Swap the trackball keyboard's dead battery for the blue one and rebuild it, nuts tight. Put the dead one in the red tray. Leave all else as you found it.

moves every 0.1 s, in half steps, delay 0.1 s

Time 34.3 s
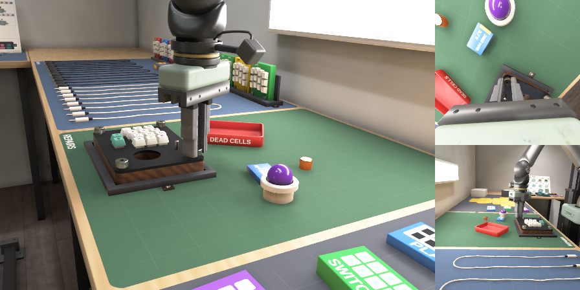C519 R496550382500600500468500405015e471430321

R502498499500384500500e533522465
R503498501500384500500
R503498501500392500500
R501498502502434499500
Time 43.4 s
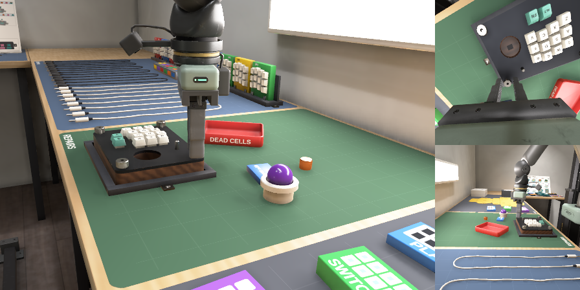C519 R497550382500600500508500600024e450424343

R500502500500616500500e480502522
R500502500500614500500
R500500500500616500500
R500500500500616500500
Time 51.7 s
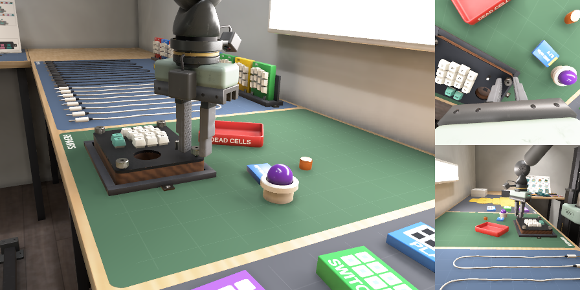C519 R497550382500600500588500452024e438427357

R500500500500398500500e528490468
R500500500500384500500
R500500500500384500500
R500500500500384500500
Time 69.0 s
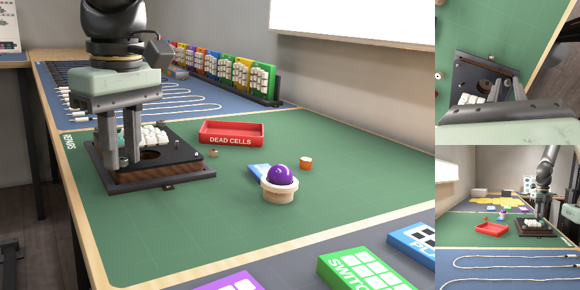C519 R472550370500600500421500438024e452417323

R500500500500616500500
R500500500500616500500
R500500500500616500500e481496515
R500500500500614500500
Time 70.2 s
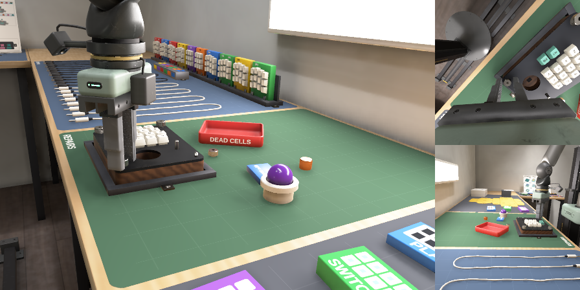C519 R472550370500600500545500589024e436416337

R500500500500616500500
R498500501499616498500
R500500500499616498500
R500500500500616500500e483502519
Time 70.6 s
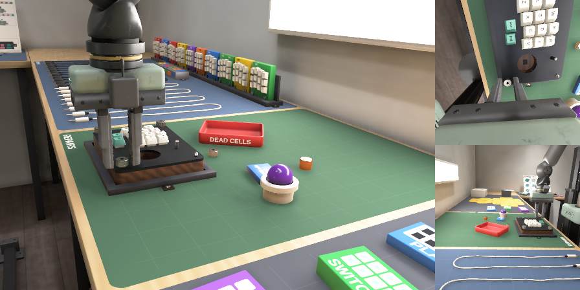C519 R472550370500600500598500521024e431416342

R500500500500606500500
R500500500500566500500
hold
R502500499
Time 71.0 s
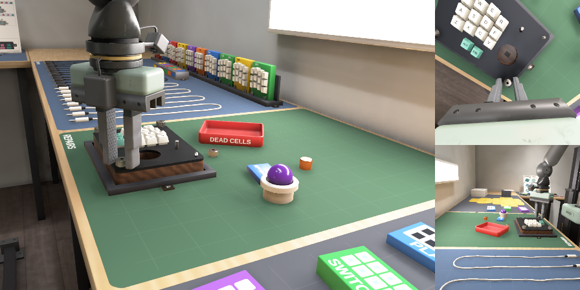C519 R472550370500600500591500459024e428417345

hold
R500500500500492500476
R500500500500450500500
R500500500500406500500
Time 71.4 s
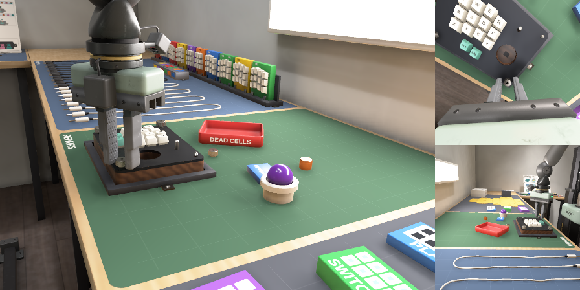C519 R472550370500600500594500466015e429416344

R500500500500388500500
R500500500500384500500
R500500500500382500500e526496472
R500500500500384500500
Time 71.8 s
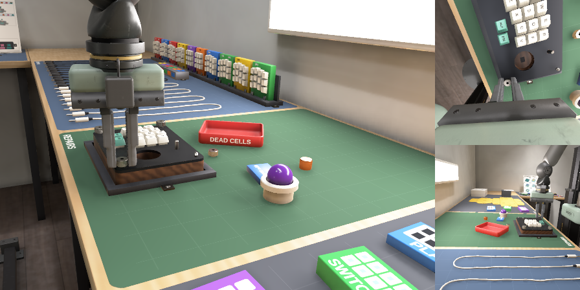C519 R472550370500600500587500549015e434416339

R500500500500384500500
R500500500500384500500
R500500500500384500500
R500500500500384500500
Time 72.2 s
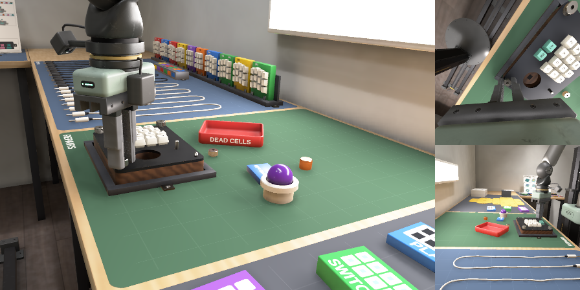C519 R472550370500600500515500599015e439415334

R500500500500384500500
R500500500500384500500e528502475
R500500500500384500500
R500500500500384500500
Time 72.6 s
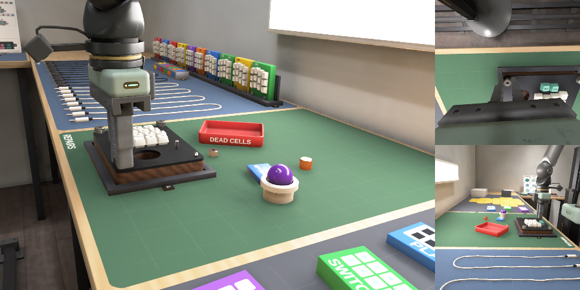C519 R472550370500600500432500573015e444416329

R500500500500384500500
R500500500498386501500
R500500500500386500500
R500500500500384500500e528508473
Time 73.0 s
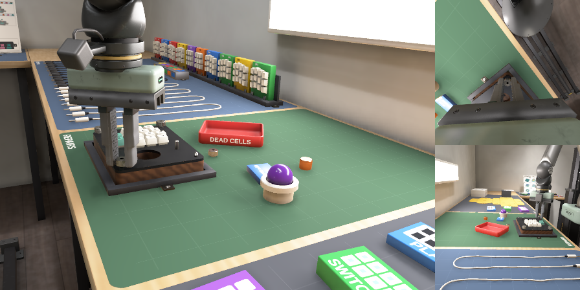C519 R472550370500600500400500493015e449417325

R500500500500384500500
R500500500500384500500
R500500500500384500500
R500500500500384500500
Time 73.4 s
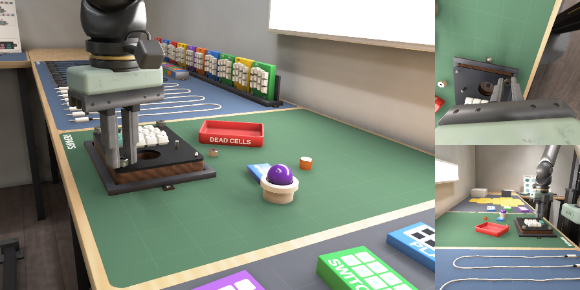C519 R472550370500600500444500417015e455419319

R500500500500384500500e535516469
R502500499500384500500
R503500501500384500500
R501500502499394498500
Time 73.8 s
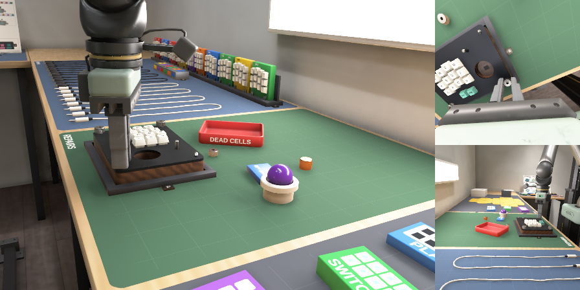C519 R472550370500600500530500405015e463423312

R501500502500434500500
R501498502500478500500
hold
R501500502
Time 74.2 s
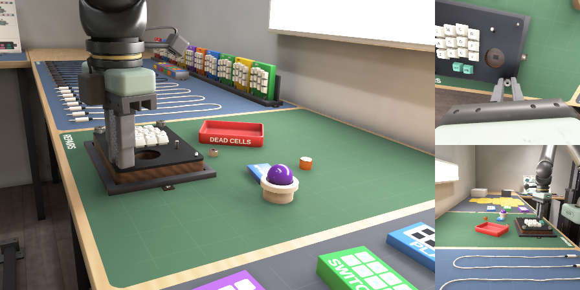C519 R472550370500600499565500424015e466424310

R501500502502510499510
R501500502502550499509e485490511
R500500500500594500500
R500500500500614500500
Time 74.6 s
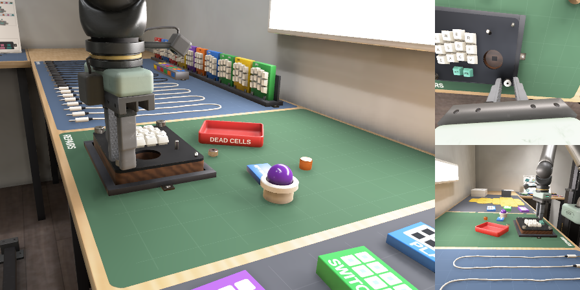C519 R472550370500600500543500410024e463422313

R500500500500618500500
R500500500500616500500
R500500500500616500500
R500500500500616500500e474490524
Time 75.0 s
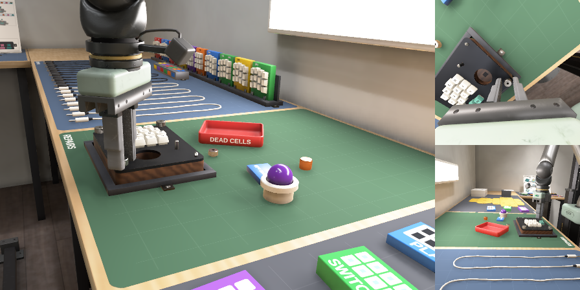C519 R472550370500600500456500410024e454418320

R500500500500616500500
R499500498500616500500
R498500501500616500500
R500500500500616500500
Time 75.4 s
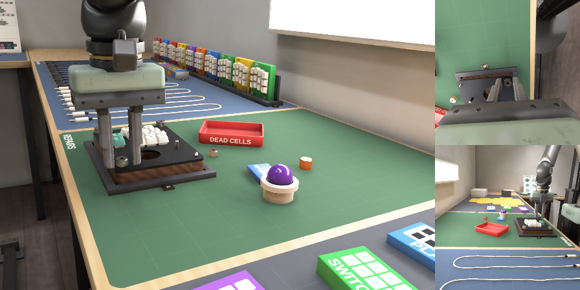C519 R472550370500600500402500479024e448417325

R500498500500616500500
R500500500500614500500
R500500500500614500500e484498516
R500500500500616500500
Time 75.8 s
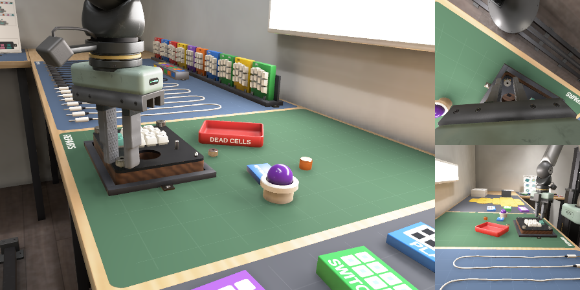C519 R472550370500600500422500563024e443416330

R499500498500616500500
R500500500500616500500
R500500500500616500500
R500500500500616500500
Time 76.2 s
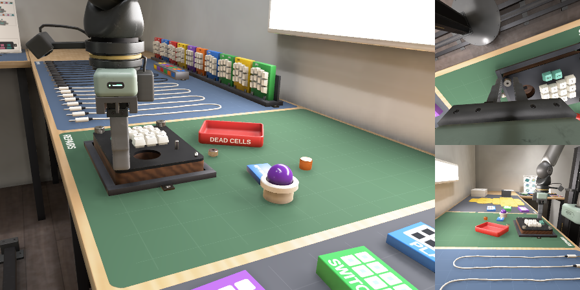C519 R472550370500600500501500600024e438415335

R500500500500616500500
R500500500500616500500e484500516
R500500500500616500500
R499500498500616500500
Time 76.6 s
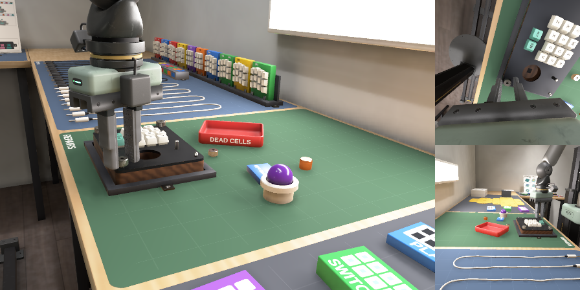C519 R472550370500600500579500561024e434416339

R498502501499616498500
R500502500499614498500
R500500500500606500500
R499500498500566500500e490502508
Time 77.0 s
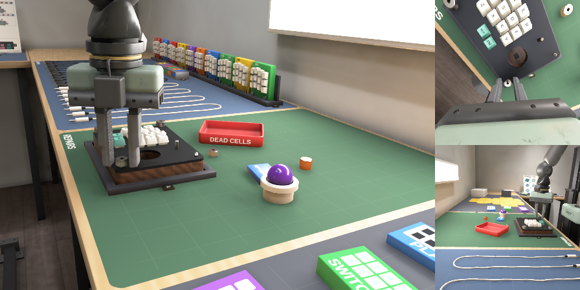C519 R472550370500600500597500477024e429417344

R500500500500522500500
hold
hold
R500500500500448500476
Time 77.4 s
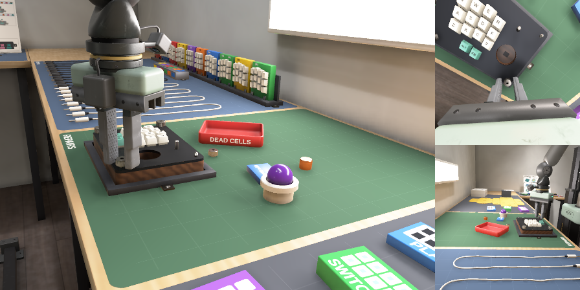C519 R472550370500600500591500459024e429417344

R500500500500400500500
R500500500500386500500
R500500500500384500500
R500500500500384500500
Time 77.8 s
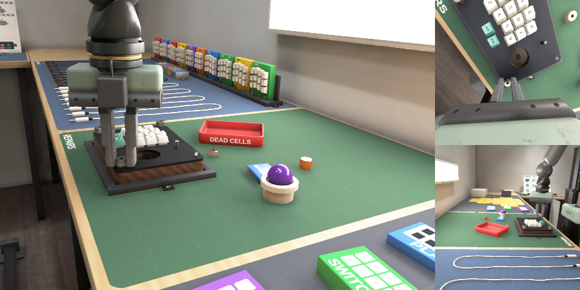C519 R472550370500600500596500529015e433416340

R500500500500384500500e525496475
R500500500500384500500
R500500500500384500500
R500498500500384500500
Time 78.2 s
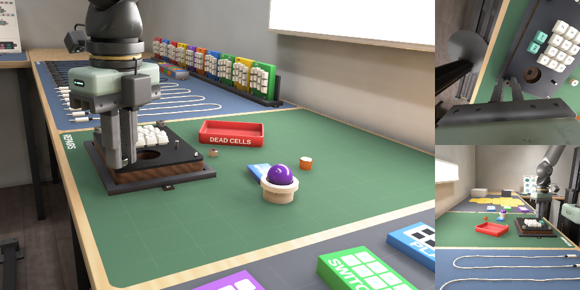C519 R472550370500600500537500593015e438415335

R500498500500384500500
R500498500500384500500
R500498500500384500500e526502476
R500498500500384500500
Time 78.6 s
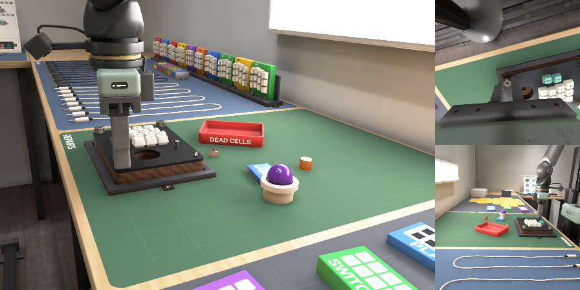C519 R472550370500600500450500587015e443415331

R500498500500384500500
R500498500500384500500
R500500500500384500500
R500500500500384500500
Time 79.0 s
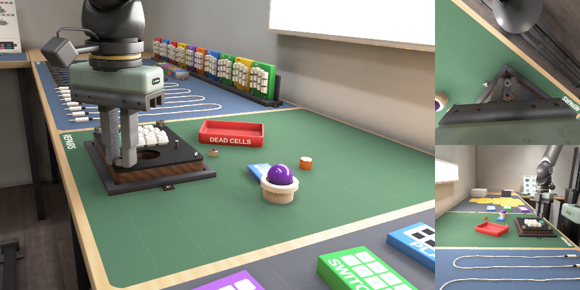C519 R472550370500600500401500515015e448416326

R500498500500386500500e528508473
R500498500500384500500
R502498499500384500500
R500500500500384500500
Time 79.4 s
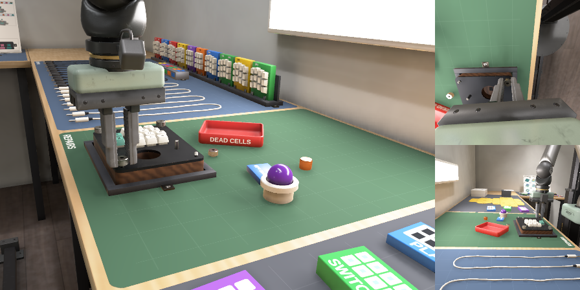C519 R472550370500600500427500432015e454418320

R500500500499384498500
R500498500500386500500e533516468
R500498500500384500500
R501500502500384500500
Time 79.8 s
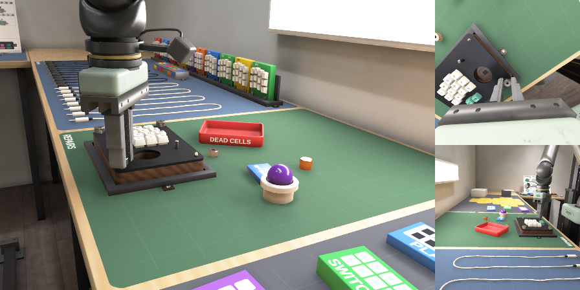C519 R472550370500600500507500400015e461421314

R501500502500392500500
R501498502500434500500
hold
R501500502502498499500
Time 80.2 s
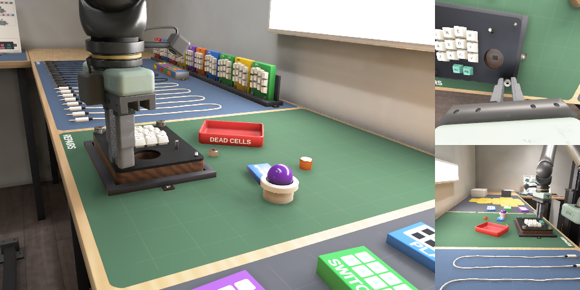C519 R472550370500600500565500424015e466424310

hold
hold
R501498502500552500510e488492511
R501498502500602500509
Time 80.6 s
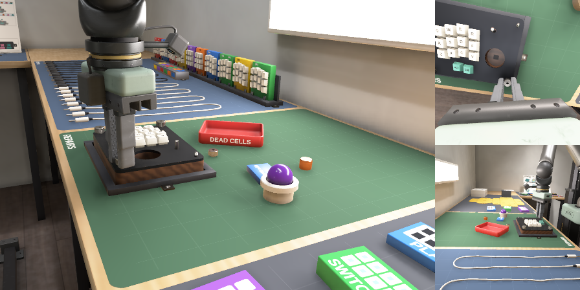C519 R472550370500600500561500421015e465423311

R500500500500616500500
R499500498500616500500
R500500500500616500500
R500500500500616500500
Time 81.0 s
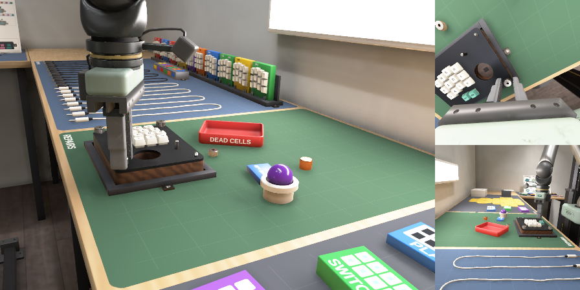C519 R472550370500600500477500403024e456419318

R500500500500616500500e472490525
R500500500500616500500
R499500498500616500500
R500500500500616500500
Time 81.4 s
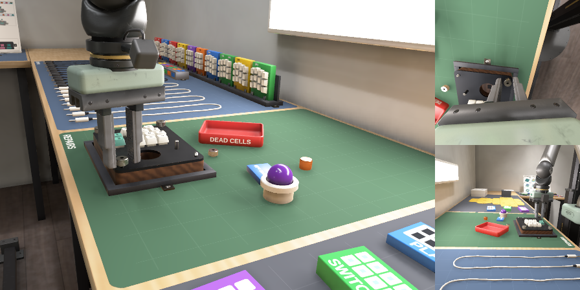C519 R472550370500600500410500457024e450417324

R500500500500616500500
R500500500500616500500
R500500500500616500500e480496518
R500500500500616500500
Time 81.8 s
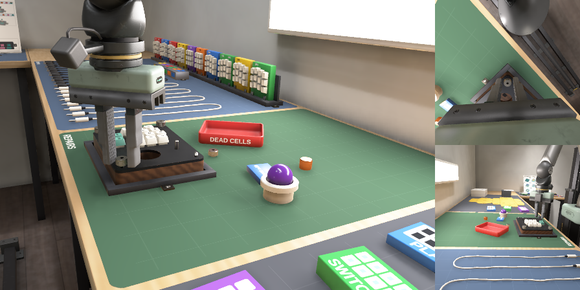C519 R472550370500600500411500545024e444416329

R500500500500614500500
R498500501500614500500
R500500500500616500500
R499500498500616500500e484500516
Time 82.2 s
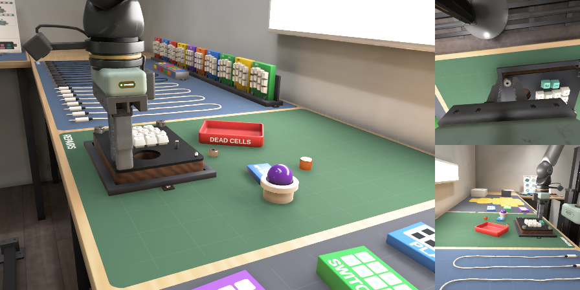C519 R472550370500600500479500598024e439415334

R500500500500616500500
R502500499500616500500
R500500500500614500500
R500500500500616500500
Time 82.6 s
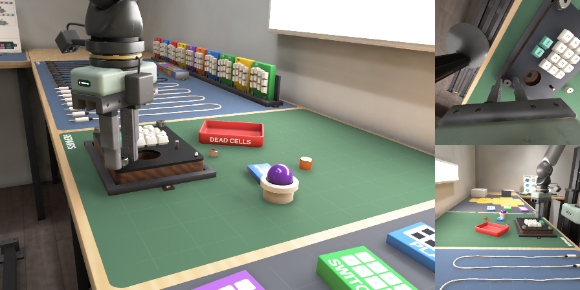C519 R472550370500600500563500577024e435415338

R500500500500616500500
R500500500500616500500
R499500498500616500500e480504518
R500500500500606500500
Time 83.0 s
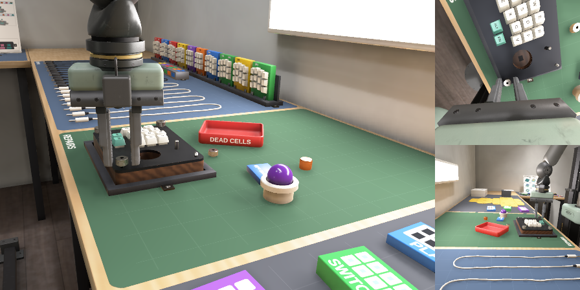C519 R473550370500600500600500498024e430416343

R500500500500566500500
hold
hold
hold
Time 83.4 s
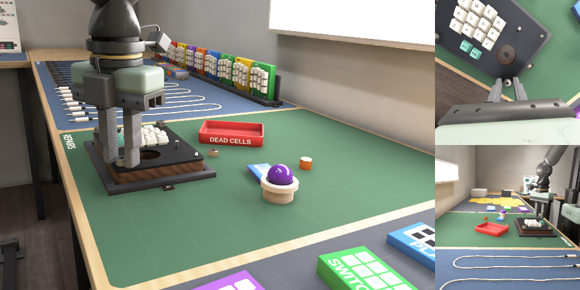C519 R472550370500600500591500459024e428417344

R500500500500450500476
R500500500500400500500
R500500500500386500500e525494475
R500500500500384500500
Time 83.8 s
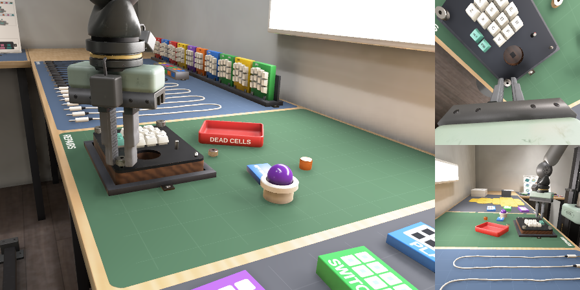C519 R472550370500600500600500507015e432416341

R500500500500384500500
R500500500500384500500
R500500500500384500500
R500500500500384500500
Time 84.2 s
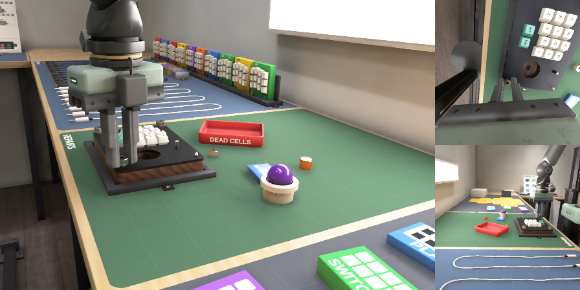C519 R472550370500600500557500582015e436415336

R500500500500384500500e525500475
R500500500500384500500
R500500500500384500500
R500500500500384500500
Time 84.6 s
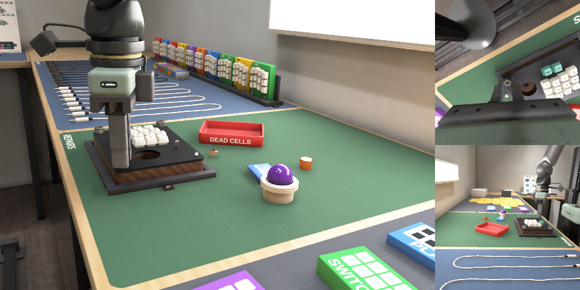C519 R472550370500600500471500596015e441415332

R500500500500384500500
R500500500500384500500
R500500500500384500500e526504476
R500500500500386500500
